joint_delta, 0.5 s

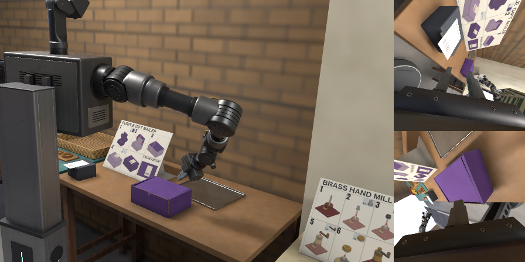R joints 27 79 -67 110 -28 14 -42, 360 -361 180, 21 67 -71, -39 -61 -69, 0. L joints 1 71 -47 94 -11 36 -60, 378 376 155, 40 -81 -42, 12 -41 90, 36. Torso joints 925. Base. Camera -987 -1004 787, 89 38 -25, 40 -91 5

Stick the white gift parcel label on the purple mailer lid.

R513500504493513489309501 L485496510439523527515500 B500500500
